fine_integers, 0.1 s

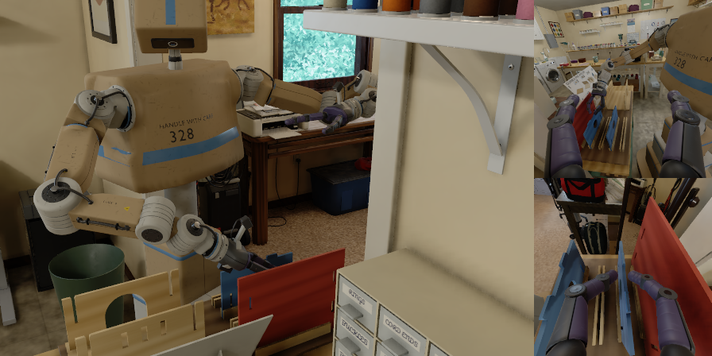R 499 -154 169, 41 73 -54, 89 -45 6, 14, tips 0 -15 146, 0 15 146. L 376 133 431, -22 -97 -13, -97 23 -5, 126, tips 0 75 146, 0 -74 147. Base. Camera 1144 -951 777, -60 72 -35, 77 64 0
49949,-15371,16886,-20376,-13105,-11574,1396,0,-1546,14592,0,1511,14643,37637,13308,43054,10959,-14433,10250,12610,0,7457,14601,0,-7409,14653,0,0,0

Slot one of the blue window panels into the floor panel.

50162,-15442,15030,-20374,-13098,-11578,1398,0,-1546,14588,0,1520,14639,37642,13303,43045,10956,-14437,10256,12610,0,7458,14600,0,-7410,14652,-3,0,0
